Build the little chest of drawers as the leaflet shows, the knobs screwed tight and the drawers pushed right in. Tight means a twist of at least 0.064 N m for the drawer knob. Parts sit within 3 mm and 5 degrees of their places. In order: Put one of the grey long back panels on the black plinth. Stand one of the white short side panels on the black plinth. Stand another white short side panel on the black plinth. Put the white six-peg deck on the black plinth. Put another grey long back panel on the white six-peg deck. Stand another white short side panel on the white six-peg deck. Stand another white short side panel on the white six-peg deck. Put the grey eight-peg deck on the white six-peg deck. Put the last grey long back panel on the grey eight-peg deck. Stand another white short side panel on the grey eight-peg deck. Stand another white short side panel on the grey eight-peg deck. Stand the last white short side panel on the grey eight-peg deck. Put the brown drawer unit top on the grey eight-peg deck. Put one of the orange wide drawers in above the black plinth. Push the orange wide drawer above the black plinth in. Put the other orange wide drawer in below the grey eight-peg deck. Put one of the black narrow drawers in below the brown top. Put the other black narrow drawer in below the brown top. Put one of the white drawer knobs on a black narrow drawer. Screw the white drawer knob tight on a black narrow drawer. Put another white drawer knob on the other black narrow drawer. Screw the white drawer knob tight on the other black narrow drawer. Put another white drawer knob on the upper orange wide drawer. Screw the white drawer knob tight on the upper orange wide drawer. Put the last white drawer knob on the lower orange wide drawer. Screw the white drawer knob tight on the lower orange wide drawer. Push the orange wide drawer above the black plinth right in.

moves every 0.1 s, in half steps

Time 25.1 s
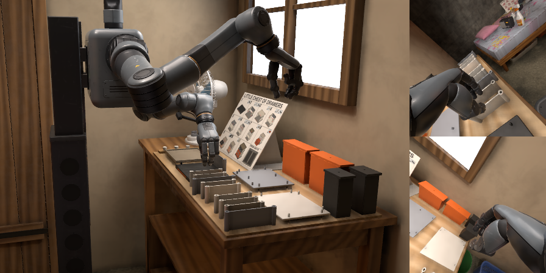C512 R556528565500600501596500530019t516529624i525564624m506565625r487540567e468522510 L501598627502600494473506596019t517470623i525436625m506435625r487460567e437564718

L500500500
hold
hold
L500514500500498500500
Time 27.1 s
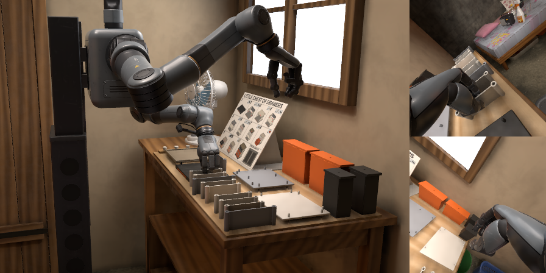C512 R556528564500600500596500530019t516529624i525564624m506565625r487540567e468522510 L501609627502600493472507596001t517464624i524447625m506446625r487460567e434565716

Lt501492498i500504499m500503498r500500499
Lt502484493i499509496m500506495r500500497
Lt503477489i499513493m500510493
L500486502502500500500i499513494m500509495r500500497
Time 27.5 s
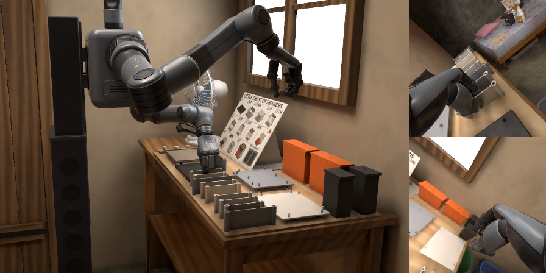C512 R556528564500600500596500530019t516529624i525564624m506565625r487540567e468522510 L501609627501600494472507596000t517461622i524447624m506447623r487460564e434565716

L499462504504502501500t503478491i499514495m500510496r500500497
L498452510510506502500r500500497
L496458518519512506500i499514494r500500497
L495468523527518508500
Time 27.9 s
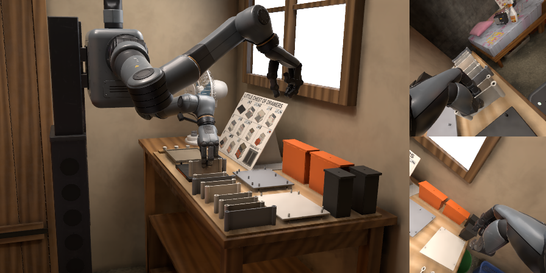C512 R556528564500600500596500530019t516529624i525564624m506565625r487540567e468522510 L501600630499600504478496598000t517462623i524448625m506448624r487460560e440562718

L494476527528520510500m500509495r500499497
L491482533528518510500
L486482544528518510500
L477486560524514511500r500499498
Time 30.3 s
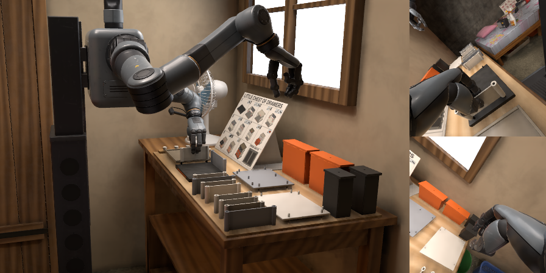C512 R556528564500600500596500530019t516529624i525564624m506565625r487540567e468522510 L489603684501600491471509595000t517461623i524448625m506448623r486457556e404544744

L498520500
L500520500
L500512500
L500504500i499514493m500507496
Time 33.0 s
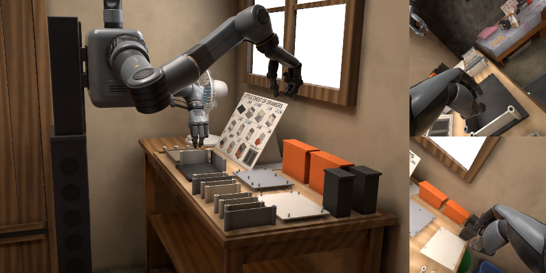C512 R556528565500600500596500530019t516529624i525564624m506565625r487540567e468522510 L492593672501600491471509595019t517471624i525436625m506435625r487460567e409545743

L525498397502502500500
L523500396e564552453
L522500398e561550446
L520498398500500498500
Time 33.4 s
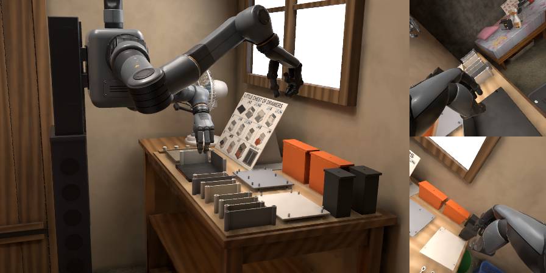C512 R556528564500600500596500530019t516529624i525564624m506565625r487540567e468522510 L497593650500600492472507596019t517471624i525436625m506435625r487460567e423556734

L522498398
L523498396500500498500
L522498398500500498500
L521500404
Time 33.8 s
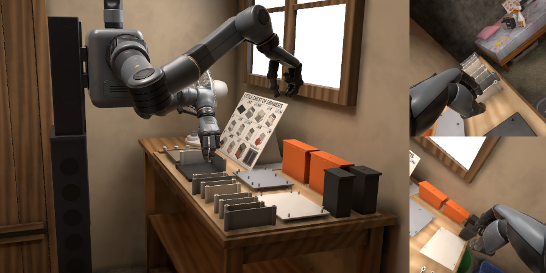C512 R556528564500600500596500530019t516529624i525564624m506565625r487540567e468522510 L503593628501600493472506596019t517471624i525436625m506435625r487460567e438562720

L519502412500500498500
L514512437
L506528473
L501530496
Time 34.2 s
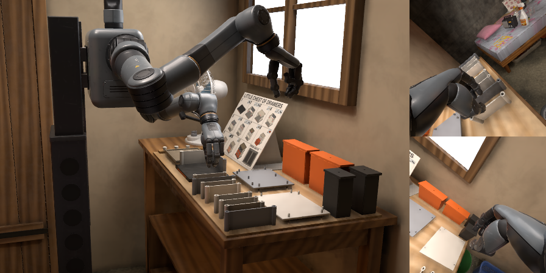C512 R556528564500600501596500530019t516529624i525564624m506565625r487540567e468522510 L505597616501600494472506596019t517471624i525436625m506435625r487460567e445564710

L500516502
hold
hold
hold
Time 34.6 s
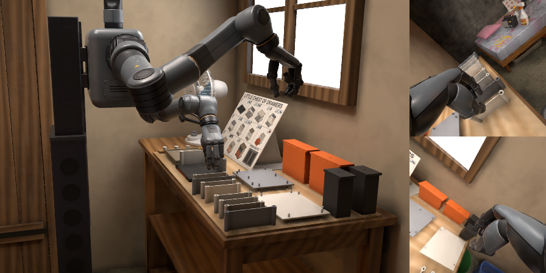C512 R556528564500600500596500530019t516529624i525564624m506565625r487540567e468522510 L505598617502600494472507596019t517471624i525436625m506435625r487460567e444565710

L500514502
L500528502
L500536502
L500538500
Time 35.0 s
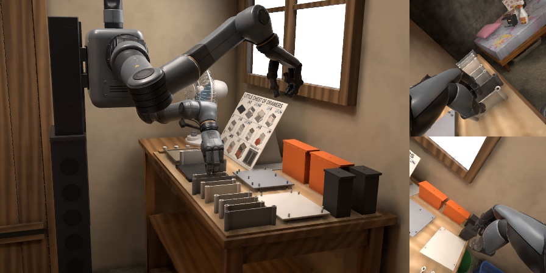C512 R556528564500600500596500530019t516529624i525564624m506565625r487540567e468522510 L505604617501600494472507596019t517471624i525436625m506435625r487460567e443565710

L500536500
L500532500
L500518500
L500506500
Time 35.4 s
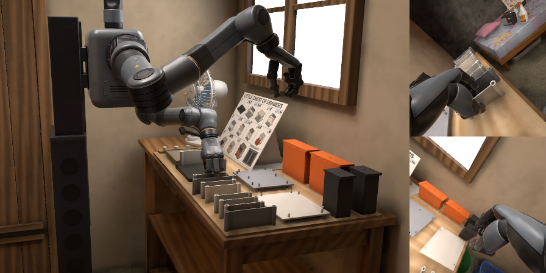C512 R556528564500600500596500530019t516529624i525564624m506565625r487540567e468522510 L505609617501600494472507596019t517471624i525436625m506435625r487460567e441566709

hold
hold
Lt500495500i500503500m500503500
Lt500493500i500505500m500505500
Lt500493500i500505500m500505500
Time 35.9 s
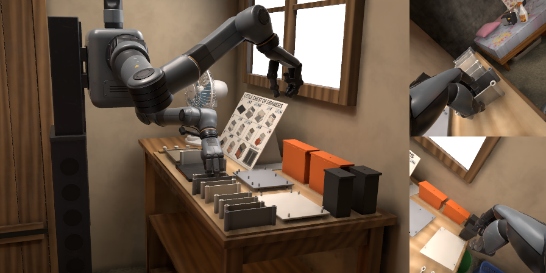C512 R556528564500600500596500530019t516529624i525564624m506565625r487540567e468522510 L505609617502600494472507596015t517468624i525437625m506437625r487460567e441566709

Lt500494500i499505500m500505500
Lt500494500i499505500m500505500
Lt500494500i499506500m500505500
L500496502i499506500m500505500
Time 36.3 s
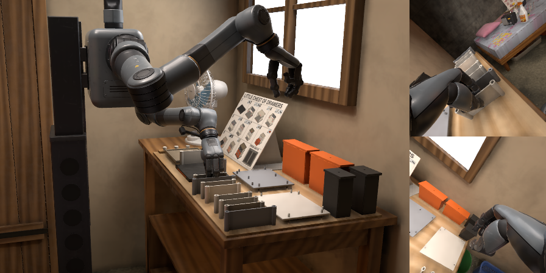C512 R556528564500600500596500530019t516529624i525564624m506565625r487540567e468522510 L505609617502600494472507596001t517461625i524444625m506444625r487460567e441566709

L500478502t501493498i500503499m500502499
L501460506t502483493i499507496m500506496r500500498e501498504
L499456531t503474488i499511494m500510494r500500497
L495464558t504472487i499514494m500512494r500500497
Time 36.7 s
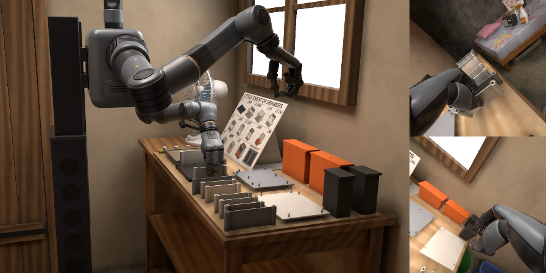C512 R556528564500600501596500530019t516529624i525564624m506565625r487540567e468522510 L505602620502600494472507596000t516459624i524444625m506445624r487460565e441565712

L495472577t504474488m500512494r500500497
L496478583r500500497
L497486579r500500497
L498496567
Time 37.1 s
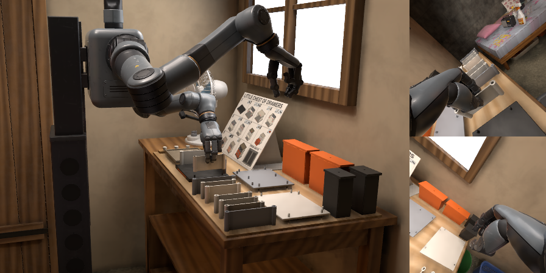C512 R556528565500600501596500530019t516529624i525564624m506565625r487540567e468522510 L504598637502600493472507596000t516458624i524445625m506445624r487460561e435561724

L498512538r500500497
L499524514
L500520502
Lr500499499
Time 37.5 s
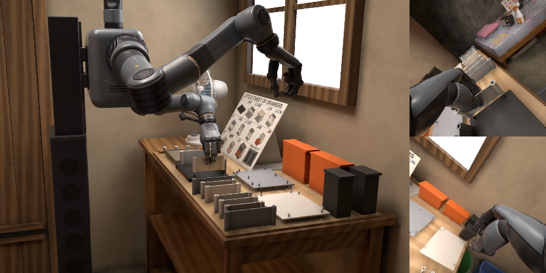C512 R556528564500600501596500530019t516529624i525564624m506565625r487540567e468522510 L504601642502600494472507596000t516458624i524445625m506445624r487460558e432560726

hold
hold
L500504502502500502500r500499499
L500508502503500505500
L500512502
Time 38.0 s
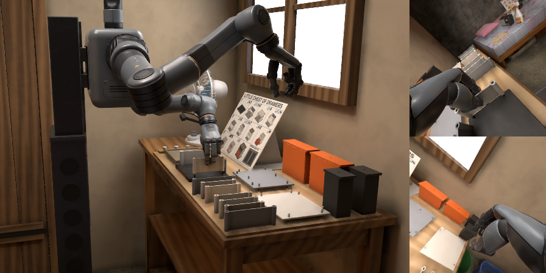C512 R556528564500600500596500530019t516529624i525564624m506565625r487540567e468522510 L503602642500600495472505596000t516458624i524445625m506445624r487458557e433560726

L500516500
L500520500
L500520500
L500512502
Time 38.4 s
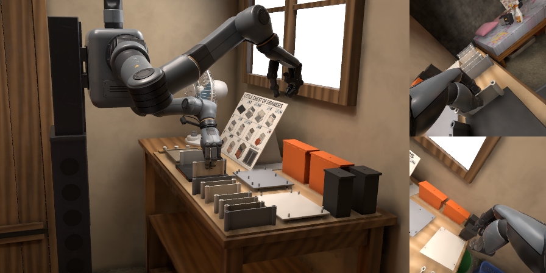C512 R556528564500600500596500530019t516529624i525564624m506565625r487540567e468522510 L503606642499600495472505596000t516458624i524444625m506445624r487458557e433560726

hold
L500502500
hold
Lt503480492i499511496m500509496
